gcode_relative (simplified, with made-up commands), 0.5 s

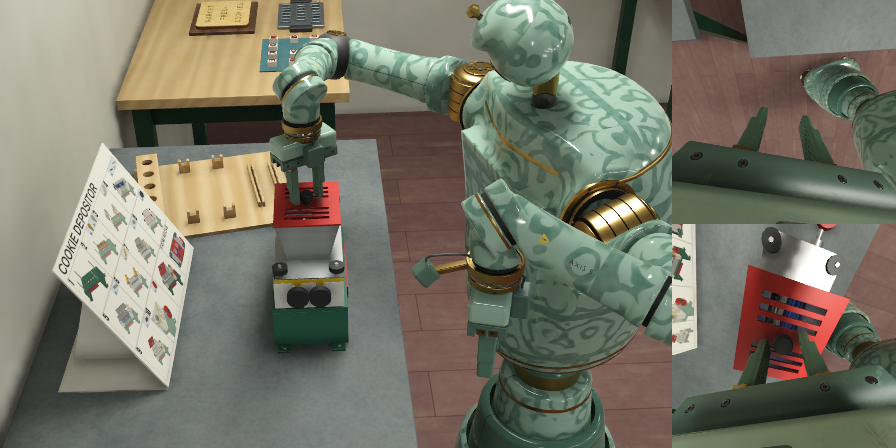R 400 -230 247, -1 0 -100, -97 -26 1, 38. L 312 348 327, -1 1 -100, -52 -85 0, 42. Base. Camera 733 1142 1125, -23 -80 -56, -96 29 -2

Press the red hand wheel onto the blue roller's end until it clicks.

T1 G91 G1 X-32.9 Y-68.2 Z19.1 A0.1 B-0.1 C10.0 S38.3
